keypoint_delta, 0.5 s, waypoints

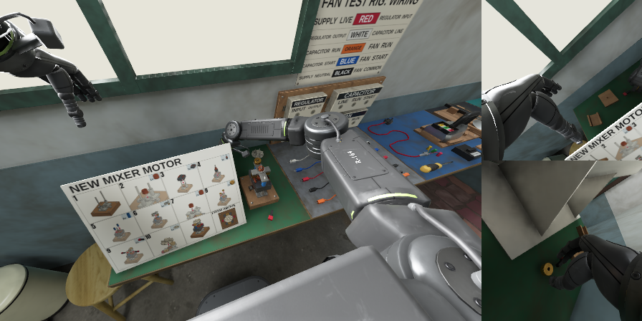R -104 540 431, -11 98 17, -82 1 -57, 36, tips 12 15 105, 20 63 105, 5 64 105, -8 34 55, -18 32 50. L -305 171 291, 0 100 0, 31 0 -95, 81, tips 13 10 103, 18 -89 104, 3 -90 105, -11 -90 102, -24 -88 86. Base. Camera 1390, 0 75 66, 100 0 0

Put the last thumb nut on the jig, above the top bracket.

R501526500496500497507500506t500505500i500497500m500496500r500500500l501500499 L500500501 B500500500
